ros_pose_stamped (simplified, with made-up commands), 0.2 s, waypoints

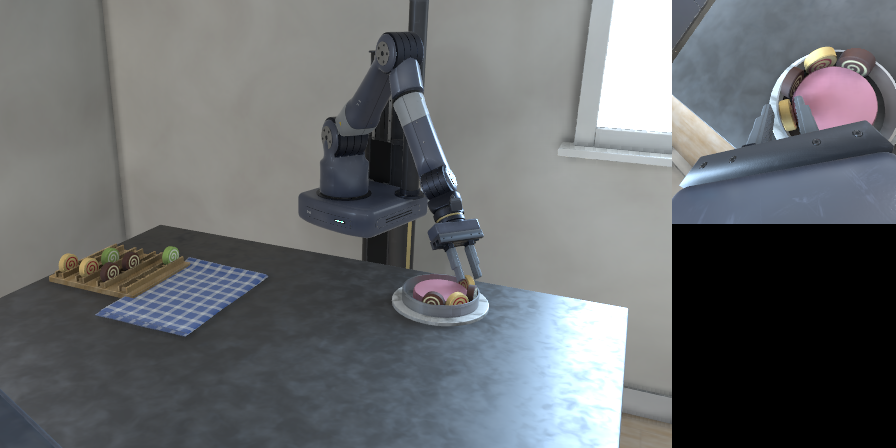R 280 559 805, 30 60 -74, 90 -44 0, 32. Base. Camera 1459 1218 1376, -71 -63 -33, -67 74 1
pose: {position: {x: 0.2796, y: 0.5589, z: 0.8054}, orientation: {x: -0.792, y: -0.494, z: -0.304, w: 0.188}}
gripper: {position: 0.0321}
base: {forward: 0.0000, left: 0.0000, turn_left: 0.000}

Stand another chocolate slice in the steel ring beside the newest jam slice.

pose: {position: {x: 0.2872, y: 0.5471, z: 0.8249}, orientation: {x: -0.797, y: -0.489, z: -0.306, w: 0.180}}
